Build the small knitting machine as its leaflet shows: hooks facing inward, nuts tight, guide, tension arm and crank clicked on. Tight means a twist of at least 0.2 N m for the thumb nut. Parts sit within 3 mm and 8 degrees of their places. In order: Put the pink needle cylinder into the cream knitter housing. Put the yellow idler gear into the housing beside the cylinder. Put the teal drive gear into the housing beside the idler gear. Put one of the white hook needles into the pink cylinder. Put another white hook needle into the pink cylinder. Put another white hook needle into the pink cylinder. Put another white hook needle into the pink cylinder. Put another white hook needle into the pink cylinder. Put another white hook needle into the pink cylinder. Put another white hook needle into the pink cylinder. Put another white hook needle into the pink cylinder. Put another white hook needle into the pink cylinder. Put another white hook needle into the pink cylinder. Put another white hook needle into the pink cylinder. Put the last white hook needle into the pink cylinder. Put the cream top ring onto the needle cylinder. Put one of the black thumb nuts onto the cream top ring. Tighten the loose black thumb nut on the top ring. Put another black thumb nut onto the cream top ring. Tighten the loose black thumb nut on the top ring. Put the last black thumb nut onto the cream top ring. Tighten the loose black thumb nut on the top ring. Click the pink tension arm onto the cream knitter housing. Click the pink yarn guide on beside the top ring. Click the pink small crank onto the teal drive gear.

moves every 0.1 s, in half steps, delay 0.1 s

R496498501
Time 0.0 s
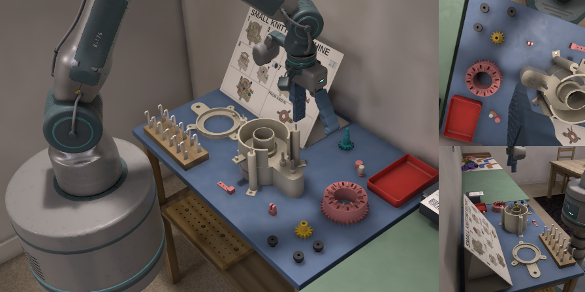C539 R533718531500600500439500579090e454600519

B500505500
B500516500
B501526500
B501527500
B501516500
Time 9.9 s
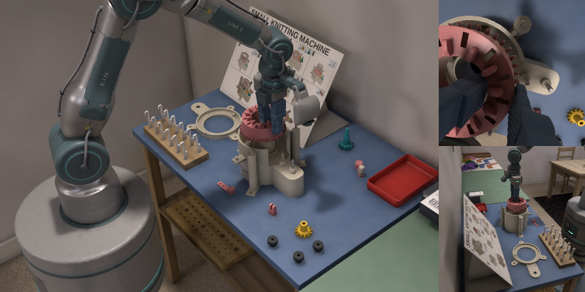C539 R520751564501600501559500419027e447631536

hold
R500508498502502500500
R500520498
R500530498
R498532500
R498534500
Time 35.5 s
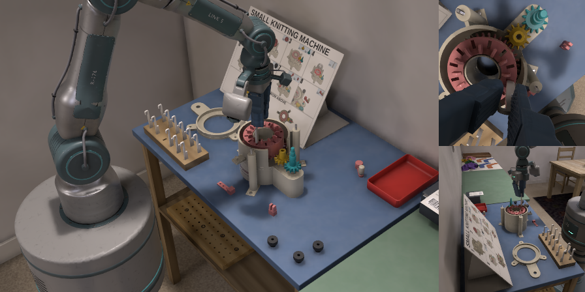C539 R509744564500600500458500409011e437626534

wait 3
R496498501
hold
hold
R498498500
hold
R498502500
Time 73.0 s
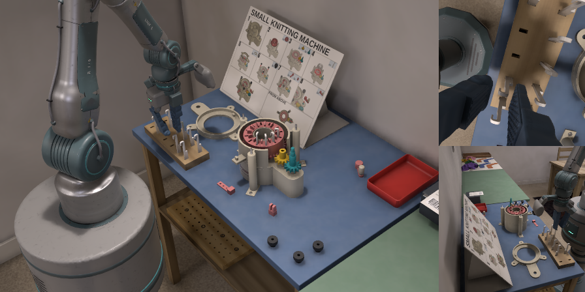C539 R450768595501600501582498557023e420625548

R500522500
R500542500500502500500
R498544498
R495528495
R495512495
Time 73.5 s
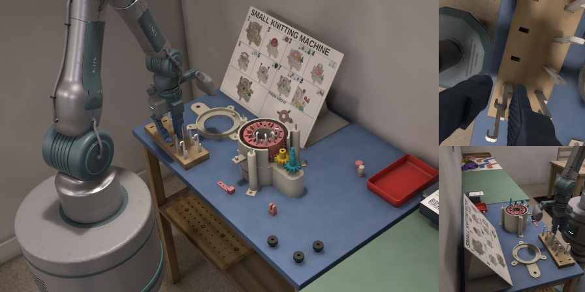C539 R450776595501600501583499556023e424628554

hold
hold
R500498498500500500477
hold
hold
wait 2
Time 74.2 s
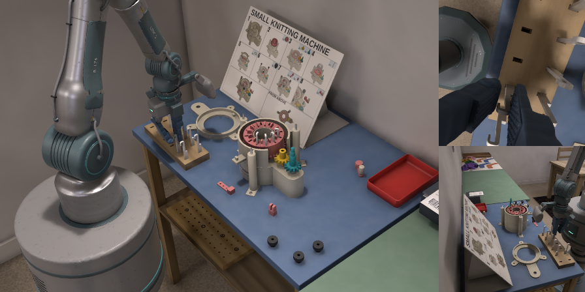C539 R449777594501600501583499556012e425628556

hold
hold
hold
R500472498
R502442498
R515414494500502500500
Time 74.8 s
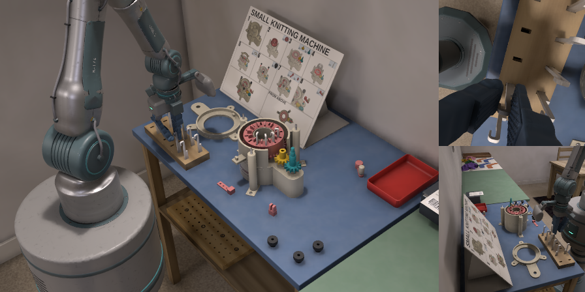C539 R449775595501600501583499556011e424628554

R533402491500506500500
R555402488500512500500
R572412483500514500500
R592434480498518500500
R608456478498520500500
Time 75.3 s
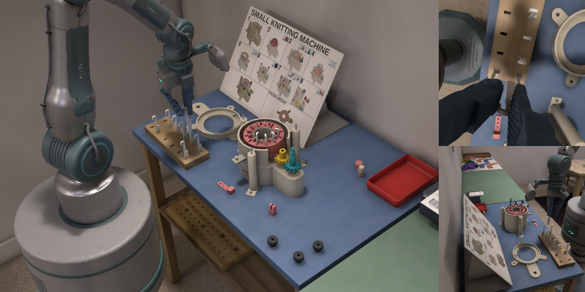C539 R462750591501600502587498549011e416621537

R616466477498522498500
R616468475500522498500
R616468475500522498500
R616470475498522498500
R617476474497524496500
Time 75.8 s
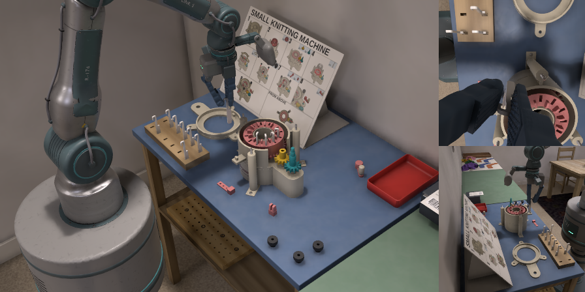C539 R489742586500600502594499533011e426623537

R617486474499524496500
R616494475500522498500
R606504478500520498500
R573524485500514498500
R535540491
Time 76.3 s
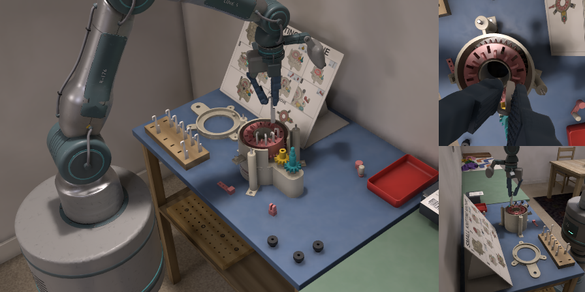C539 R521740579500600501599499512011e443630540

R510530497500502498500
R500510500
hold
hold
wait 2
R496498501
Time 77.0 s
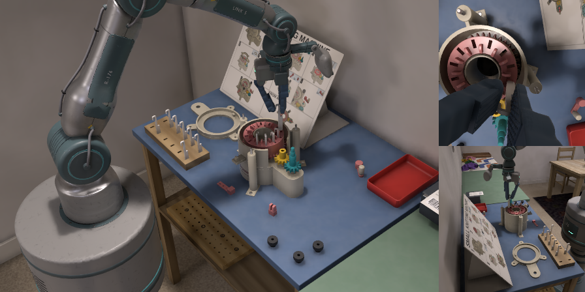C539 R524745578501600501599499510011e448633542

hold
hold
hold
R498504498500504498500
R498510498500506498500
R496514501
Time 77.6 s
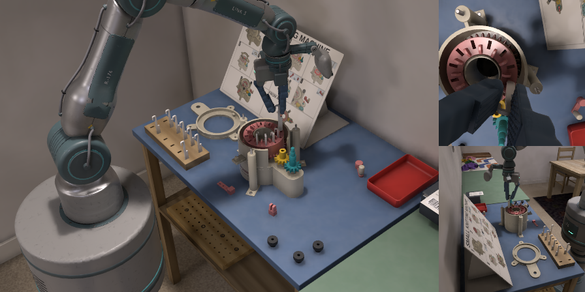C539 R524746578502600500600498509011e448633542

R498512500
R498506500
hold
hold
R498514500
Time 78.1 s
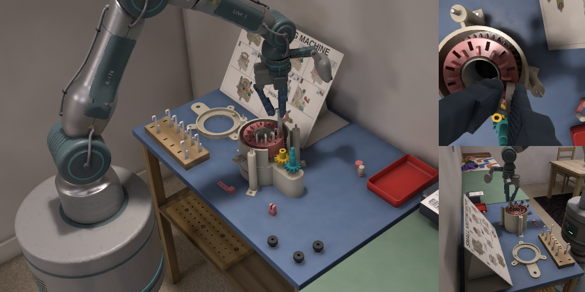C539 R524748578502600500600498508011e449633542

R498532500
R498544500500498500500
R498544498
R498536498
R498528498
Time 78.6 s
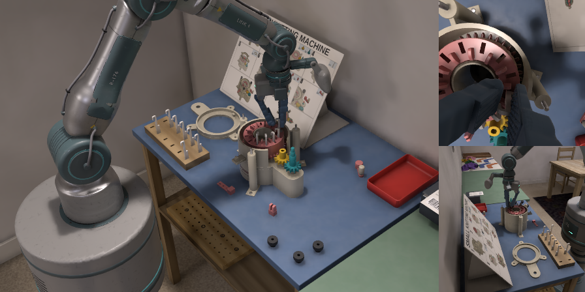C539 R524758578501600500600499509011e453636544

R498514500
R498506500500500500510
R498500500500500500508
hold
hold
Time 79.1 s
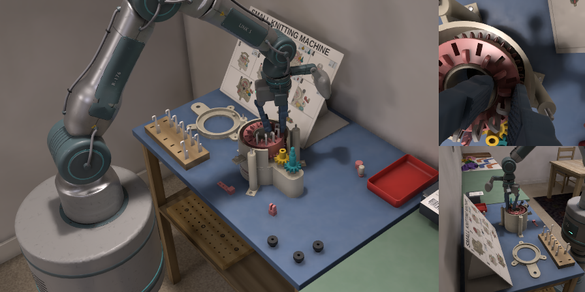C539 R524761578501600500600499509020e455638545

hold
hold
R500468500
R496442503500498500503
R472434512500494500500
R441448525500488500500
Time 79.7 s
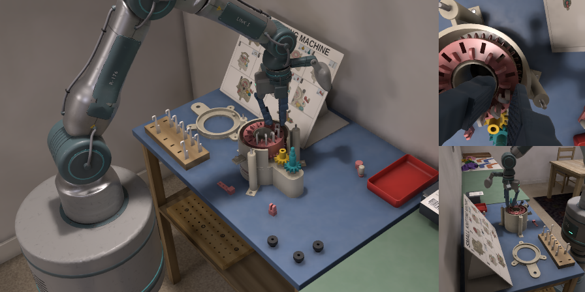C539 R524755578502600500600498509020e452636544

R411474538500482500500
R391500545500478500500
R384514548500476500500
R384516550500474500500
R384522548500474502500
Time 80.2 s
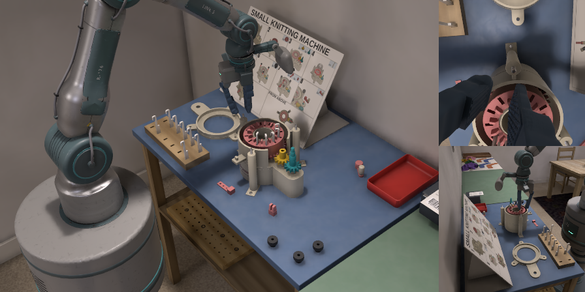C539 R498751590502600500596498528023e437628544

R384528548500476502500
R386530547500476502500
R388532547500476502500
R387534545502476502500
R393536542503478504500
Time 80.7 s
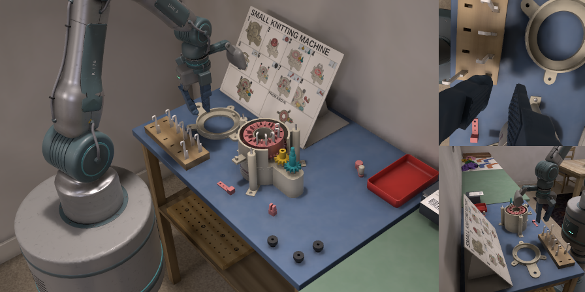C539 R469759603503600500587498548023e427627549

R418542533501484504500
R450546520500490502500
R477530509
R492510501502498502500
hold
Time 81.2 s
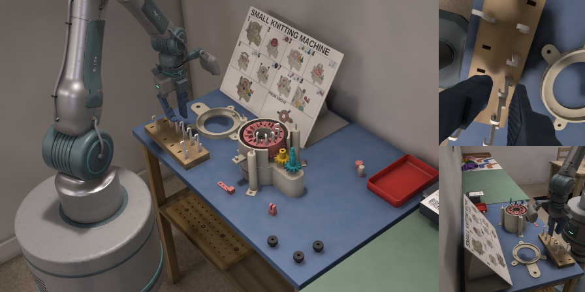C539 R453768610502600500582498558023e423629558

hold
hold
hold
R502496498
hold
R501498496
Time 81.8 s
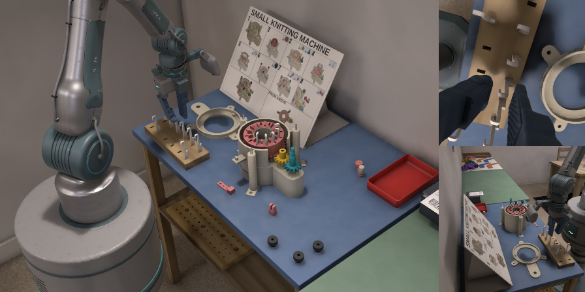C539 R454768610501600501582498558023e424629558

hold
hold
hold
R500520498500498500500
R498542498500496502500
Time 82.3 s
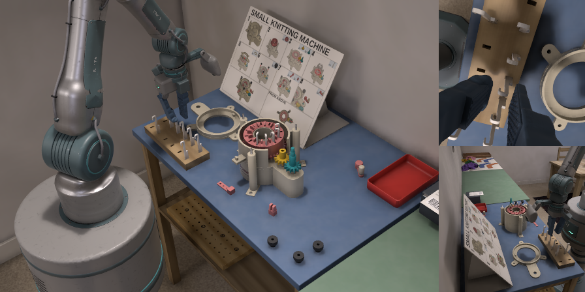C539 R454769610502600501582498558023e424629558

R498546498
R497530496
R497512494
hold
hold
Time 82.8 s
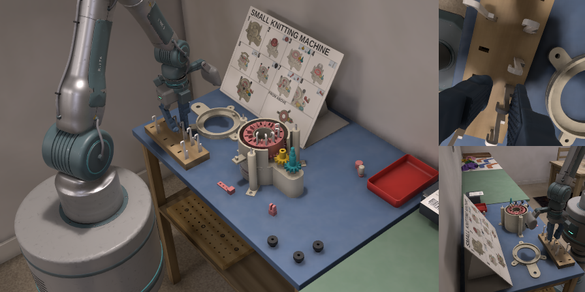C539 R454777610501600501581499559023e427633564

R500498498500500500477
hold
hold
hold
hold
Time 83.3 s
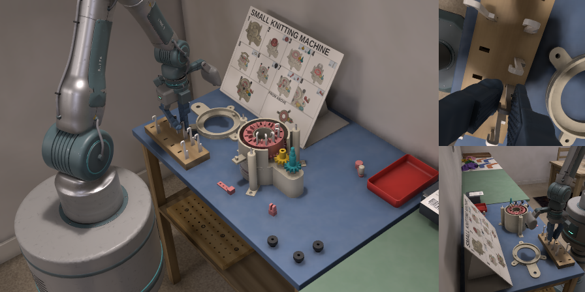C539 R453777610501600501581499559011e427633564

hold
R500468498
R505438495
R532418485
R563416474
R588420467
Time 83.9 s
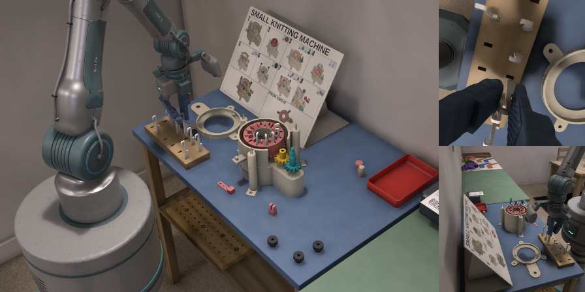C539 R454769609501600501580499559011e424628556

R598426463
R599428461500500498500
R599426461
R599428459
R603434460
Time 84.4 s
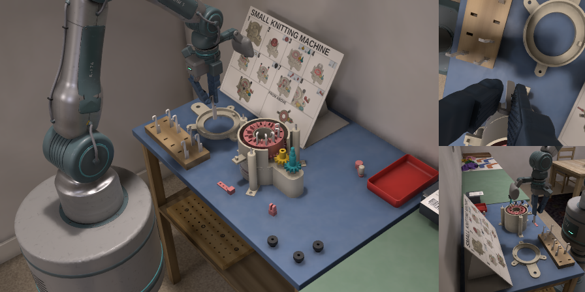C539 R481747599500600502580499559011e427625544

R609456457
R615482456
R618502454498502498500
R611512457
R578528468
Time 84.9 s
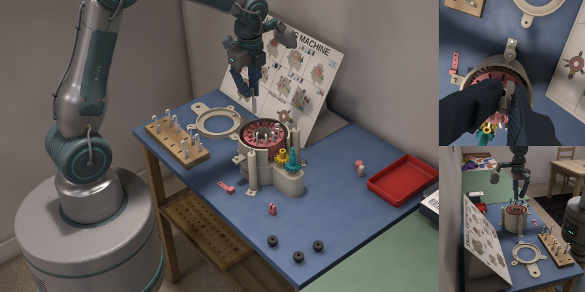C539 R506738589500600502581499559011e438628542

R542540484
R515530494
hold
hold
hold
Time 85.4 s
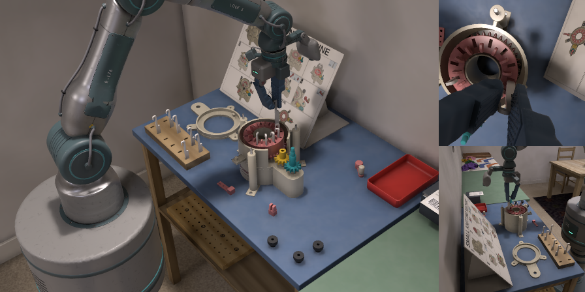C539 R521745583501600501581499559011e447633543

R498500500
hold
R496500501
hold
R496498501
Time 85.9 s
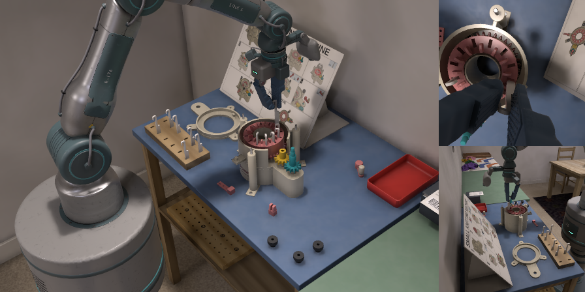C539 R521745583501600501581499559011e447633544

hold
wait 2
R498504498
R498510498502498500500
R498514498
R498512500
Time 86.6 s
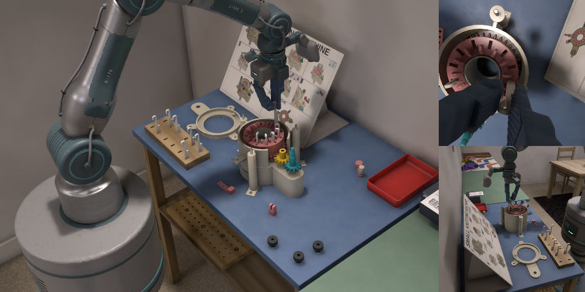C539 R521746583501600501581499559011e448633544

R498506500
hold
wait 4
R498496498
hold
hold
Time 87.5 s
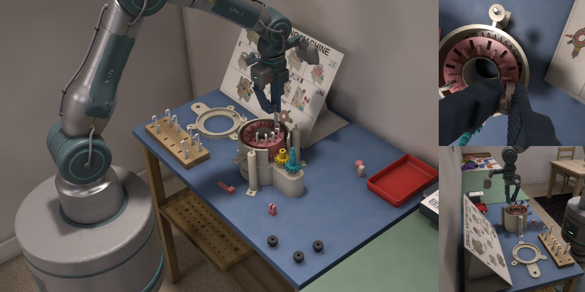C539 R521748583501600502580498559011e448633544

R498496500
hold
R498506500
R498524498
R498538498
R498544500
R498540500500498500500
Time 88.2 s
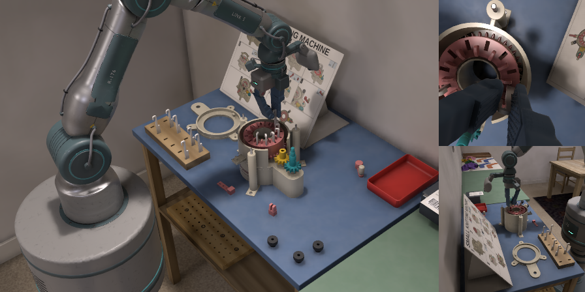C539 R521754583501600501580499559011e450635545

R498532498
R498522498
R498510498
R498502500500500500510
R498498500500500500508
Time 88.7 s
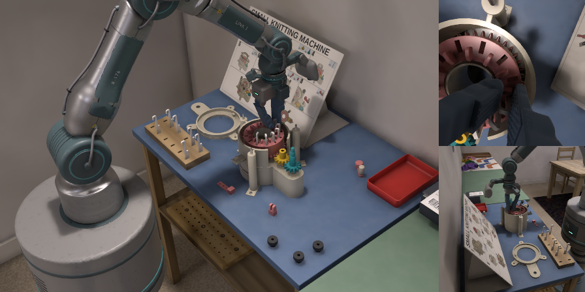C539 R521761583501600501580499560011e454637547

hold
R498498500
hold
hold
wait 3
R500468500
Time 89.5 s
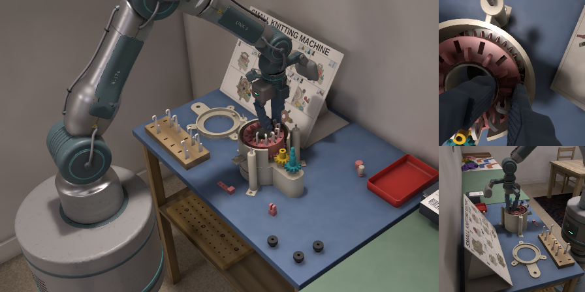C539 R521761583501600501580499560020e454637547

R496442503500500500503
R469434509
R436448518500502500500
R405476526
R385502531
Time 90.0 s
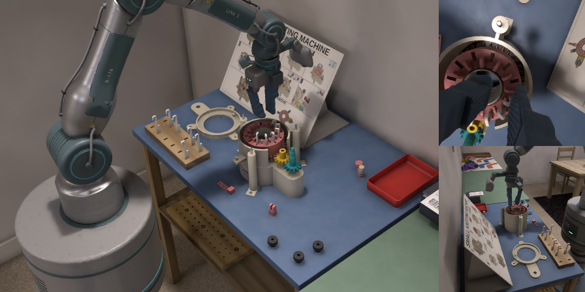C539 R515750585501600502580498560022e445632544

R379518532
R379524532500502500500
R379532532
R379538532
R383542532
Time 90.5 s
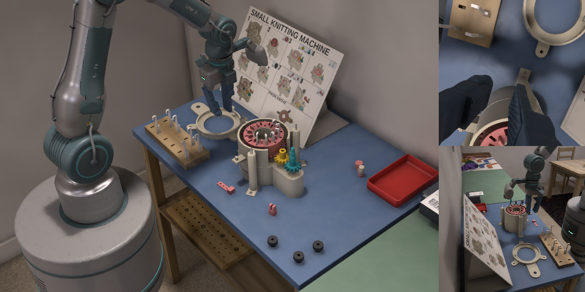C539 R484754595502600501581498559022e430626545

R391542528500502502500
R416546521
R447548512
R477532506
hold
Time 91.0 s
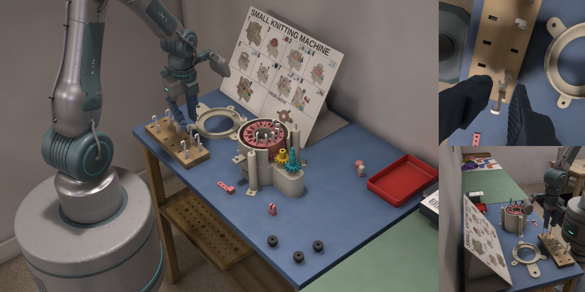C539 R460766602502600501581498558022e425627552

hold
R499498496
R500504498
R500524498500498502500
R502544498500496502500
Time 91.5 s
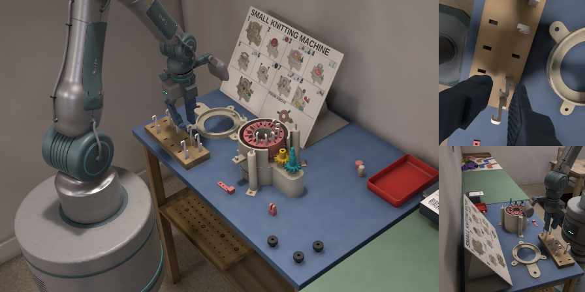C539 R460768602501600501582498558022e426628554

R499544496
R497530494
R495512495
R498502498
hold
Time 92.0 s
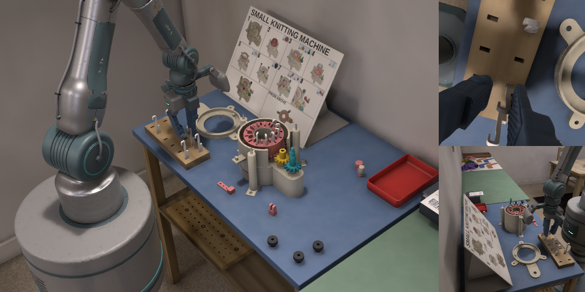C539 R459777601500600501581499559023e430632560

R500498500500500500477
R500498498
hold
hold
hold
